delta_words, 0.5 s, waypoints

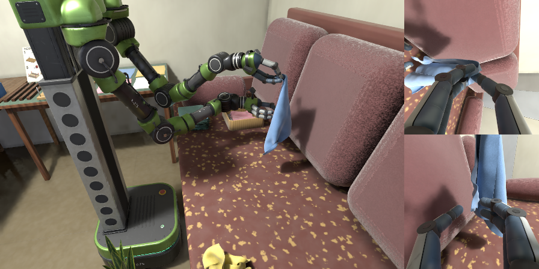R 282 508 929, 65 0 -76, -76 0 -65, 30, tips 0 -24 146, 12 23 147, -12 23 147. L 266 327 860, 86 44 -26, 27 -83 -49, 0, tips 0 5 145, 12 -2 147, -12 1 146. Base. Camera 1454, -3 55 84, 100 5 0

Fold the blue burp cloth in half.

R right 7 near 26 tipaway 0 open 1t500500500i500500500m500500500 L right 0 tipaway 0t500474484i500522488m500519489 B500500500
